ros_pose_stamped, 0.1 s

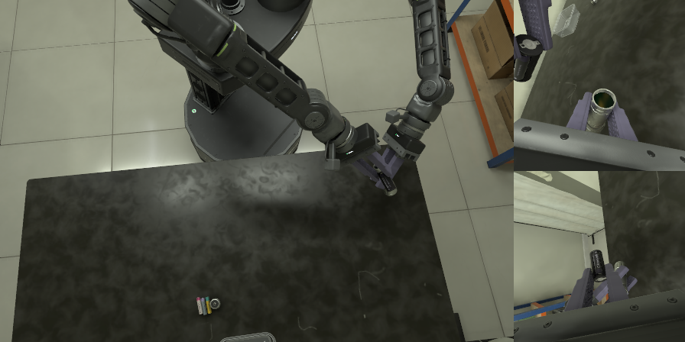R 625 -209 245, 74 21 -64, -43 -58 -69, 22. L 642 -176 129, 12 -76 -64, -55 49 -68, 27. Camera 562 -594 1064, -19 24 -95, 78 63 0
right_pose: {position: {x: 0.6249, y: -0.2094, z: 0.2448}, orientation: {x: -0.826, y: 0.370, z: -0.326, w: 0.272}}
right_gripper: {position: 0.0215}
left_pose: {position: {x: 0.6418, y: -0.1760, z: 0.1291}, orientation: {x: 0.286, y: -0.860, z: 0.418, w: 0.066}}
left_gripper: {position: 0.0269}

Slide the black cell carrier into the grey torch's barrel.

right_pose: {position: {x: 0.5853, y: -0.1771, z: 0.2384}, orientation: {x: -0.823, y: 0.414, z: -0.271, w: 0.279}}
right_gripper: {position: 0.0003}
left_pose: {position: {x: 0.6447, y: -0.1673, z: 0.1305}, orientation: {x: 0.263, y: -0.869, z: 0.416, w: 0.057}}
left_gripper: {position: 0.0000}
